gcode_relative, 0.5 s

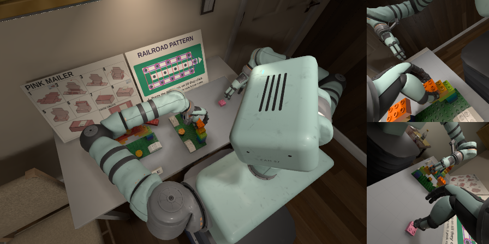R 368 -272 150, 0 -1 -100, 2 100 -1, 54, tips 12 6 105, 18 72 105, 3 72 105. L 314 -48 130, -30 1 -95, -1 100 1, 26, tips 13 -18 104, 17 -56 105, 3 -56 105. Base. Camera 35 232 798, 42 -28 -86, -50 -86 4

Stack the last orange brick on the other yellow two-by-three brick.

T1 G91 G1 X-0.5 Y1.2 Z-0.7 A0.0 B0.0 C0.0 S54.1
T2 G91 G1 X-0.6 Y2.0 Z-0.2 A0.0 B0.0 C0.0 S11.6
